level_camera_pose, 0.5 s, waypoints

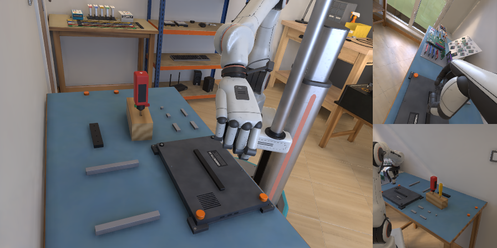R 189 415 565, 1 100 -2, 15 -2 -99, 14, tips 24 41 155, 25 91 157, 9 61 105, -14 57 94, -30 55 85. Base. Camera 1345, 7 52 85, 99 -13 0
R547604391501600498515498401014t500500500i500500500m500500500r500500500l500500500 B500500500

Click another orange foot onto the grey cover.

R516583423500600499506499400014i500499500m500501500r500501499
